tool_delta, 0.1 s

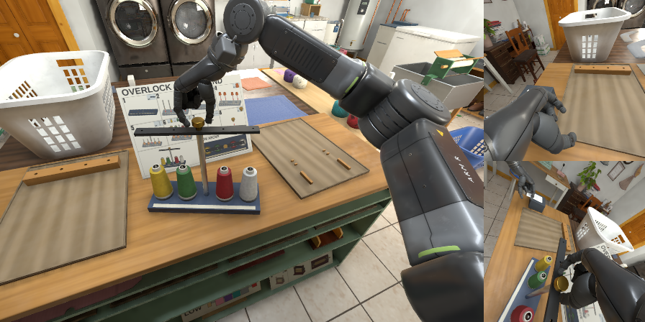R -93 247 423, 0 100 0, -99 0 14, 16, tips 3 25 125, 27 67 125, 7 44 69, -10 42 62, -22 41 56. L -522 404 169, 29 88 37, 79 0 -62, 26, tips 15 -19 124, 15 -75 126, 7 -43 74, -10 -41 66, -21 -39 60. Base. Head -22 36. Camera 1336, 2 66 75, 100 -3 0

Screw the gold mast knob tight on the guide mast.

R500500500500500500489t496509499i504492499m500500500r500500500l501500499 L500500500500500500501t500500500i500500500m500500499r500500500l500500500 B500500500
